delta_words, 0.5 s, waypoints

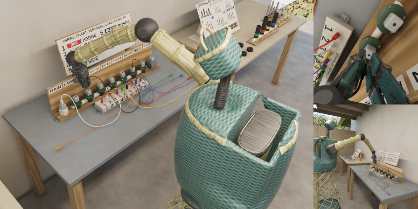R -373 1194 1555, 15 95 27, -88 0 47, 12. Base. Camera 1355, 3 65 76, 100 -5 0

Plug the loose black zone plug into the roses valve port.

R left 3 down 6 away 1 tipaway 0 close 12 B500500500
